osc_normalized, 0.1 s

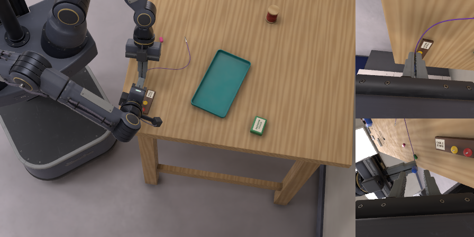R 390 272 900, -68 53 -50, 24 -48 -84, 34. L 346 306 875, 39 -30 -87, 61 79 -1, 2. Camera 1112 -21 2438, -33 21 -92, 50 87 1

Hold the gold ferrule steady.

[0.000, 0.000, 0.000, 0.000, 0.000, 0.000, 0.39, 0.000, 0.000, 0.000, 0.000, 0.000, 0.000, 0.99]
